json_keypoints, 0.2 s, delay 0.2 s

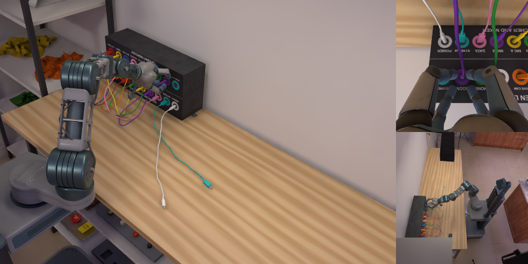R 704 48 182, 84 -3 -53, 40 70 60, 37, tips 0 -26 158, 25 0 157, 0 31 159, -31 0 159. Base. Camera -324 -940 1026, 63 48 -62, 64 -77 5
{"arm": {"points": [602.8, 50.9, 245.7, 692.8, 27.9, 164.5, 715.6, 67.9, 198.8], "thumb": [0.0, -25.6, 157.7], "index": [25.3, 0.0, 157.3], "middle": [0.0, 30.8, 159.2], "ring": [-31.1, 0.0, 159.2]}, "base": [0.0, 0.0, 0.000]}

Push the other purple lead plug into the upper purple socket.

{"arm": {"points": [602.7, 51.2, 244.9, 693.8, 30.0, 165.3, 714.5, 66.4, 196.5], "index": [26.1, 0.0, 157.6], "middle": [0.0, 25.8, 158.2], "ring": [-24.9, 0.0, 157.4]}, "base": [-0.2, 0.0, 0.000]}
